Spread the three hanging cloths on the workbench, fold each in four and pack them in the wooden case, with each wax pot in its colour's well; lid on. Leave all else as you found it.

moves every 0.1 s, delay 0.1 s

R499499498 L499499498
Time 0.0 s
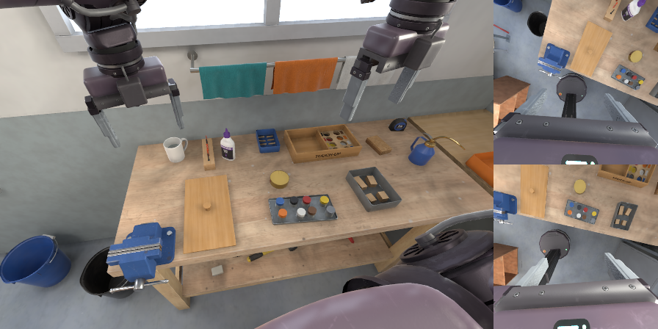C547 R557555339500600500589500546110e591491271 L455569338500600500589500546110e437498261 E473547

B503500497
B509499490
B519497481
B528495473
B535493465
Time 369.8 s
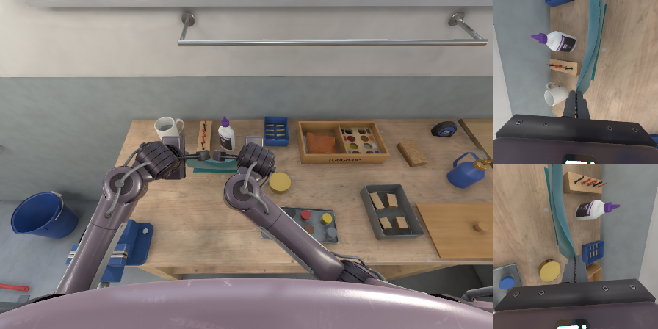C556 R506643353500578562500438578002e553623258 L454643353500578563500563422002e416619240 E500556

R501524476498500500500 L501524477
R501524476498500500500 L501524476498500500500
R501525477498500500500 L501525476498500500500
R501525476497500500500 L502525476498500500500
R501524475497500501500e502502475 L501524476497500500500
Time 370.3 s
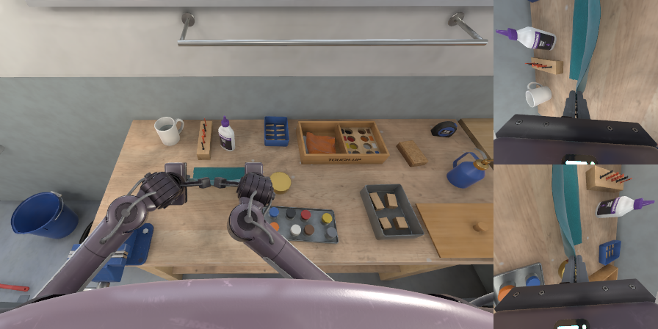C556 R506657341501581559500441581002e556625245 L454657340500580560501560420002e404612233 E500556

R501524475498500501500e502501474 L501524475497501500500
R501523475498500500500e504499478 L502523474497501500500
R501523474497500500500 L502523474497500500500
R501523474497500500500 L501522474497500500500e494493491
R501522473497500500500 L501522473497500500500e495494491
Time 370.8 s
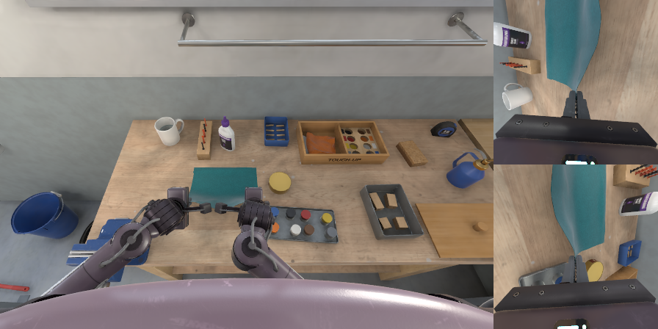C556 R506671327500583555500445583002e559625232 L454671327501584555500555416002e398607228 E500556

R501521472496500500500 L501521472497500500500e495494492
R501519471496500500500 L501519471496500501500
R500517470497500500500 L501517469
R501514471498500500500 L501514471498500500500
R501509476 L501509476
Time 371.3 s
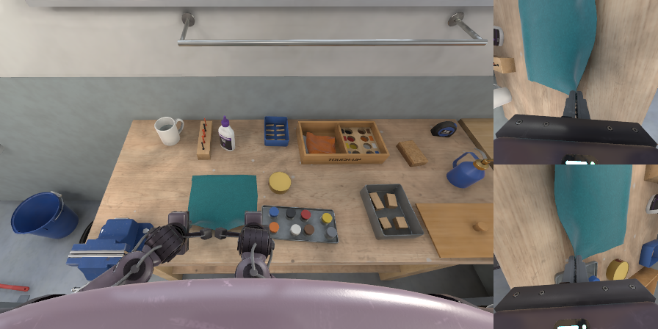C556 R506681312501586550500450586002e562623223 L454681311500586550500550414002e394602224 E500556

R500504484 L501504484
R501501493 L501501493
hold
hold
R501500499 L501499499
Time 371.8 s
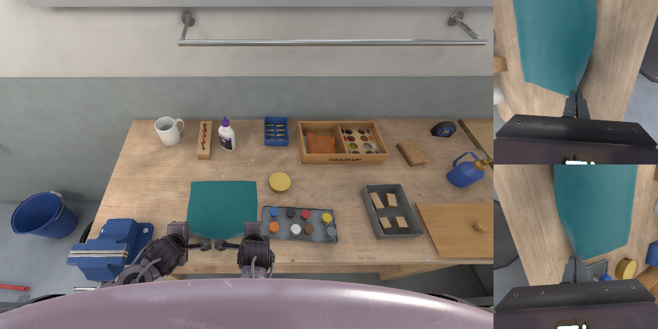C556 R506682308500586550500450586002e563622221 L454682308500587550500550413002e393601223 E500556

hold
hold
R501500499 L502500499
R501501500
hold
